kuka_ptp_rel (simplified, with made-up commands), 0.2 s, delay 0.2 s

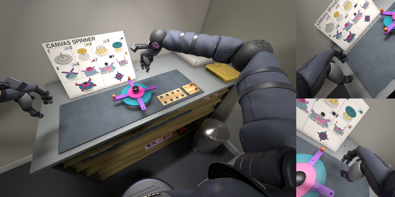R joints 101 40 -98 86 72 -61 46, 668 -194 1001, 1 0 -100, 100 10 1, 25, tips 14 27 124, 25 67 127, 6 67 125, -10 40 66, -22 39 59. L joints 104 70 -90 125 74 -73 50, 489 260 1035, 0 0 -100, -99 12 0, 49, tips 15 -15 125, 24 -79 125, 7 -79 126, -10 -41 66, -21 -39 59. Torso joints 650. Base. Camera 126 -26 1361, 64 -22 -74, -32 -95 0

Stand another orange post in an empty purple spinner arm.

R: PTP_REL {A1 0.62, A2 5.91, A3 -0.28, A4 2.75, A5 -0.38, A6 -0.67, A7 -0.73}
R: GRIP(23.0)
R: SET_index({index_x -0.5, index_y -1.0, index_z -0.5})
L: PTP_REL {A1 -0.03, A2 0.19, A3 0.00, A4 0.05, A5 0.02, A6 0.10, A7 -0.11}
L: GRIP(49.4)
